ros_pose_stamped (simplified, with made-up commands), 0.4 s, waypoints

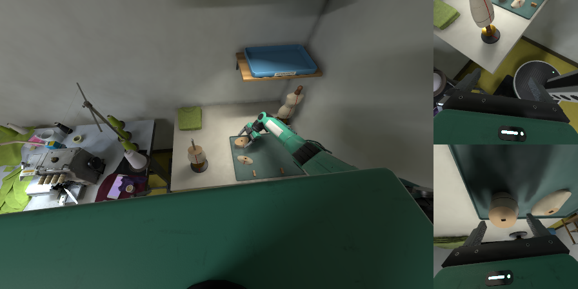R 611 -255 64, -12 55 -82, -97 -24 -1, 92. L 248 254 206, 39 -54 -74, -89 -42 -16, 110. Base. Camera 119 -25 915, 49 -5 -87, -12 -99 -1
right_pose: {position: {x: 0.6107, y: -0.2555, z: 0.0635}, orientation: {x: -0.752, y: 0.589, z: 0.230, w: 0.187}}
right_gripper: {position: 0.0918}
left_pose: {position: {x: 0.2476, y: 0.2539, z: 0.2062}, orientation: {x: 0.773, y: -0.523, z: 0.338, w: 0.123}}
left_gripper: {position: 0.1100}
base: {forward: 0.0000, left: 0.0000, turn_left: 0.000}

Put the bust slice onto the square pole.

right_pose: {position: {x: 0.6091, y: -0.2479, z: 0.0298}, orientation: {x: -0.751, y: 0.591, z: 0.229, w: 0.183}}
left_pose: {position: {x: 0.2477, y: 0.2542, z: 0.2061}, orientation: {x: 0.773, y: -0.522, z: 0.338, w: 0.123}}
base: {forward: -0.0001, left: -0.0005, turn_left: 0.000}
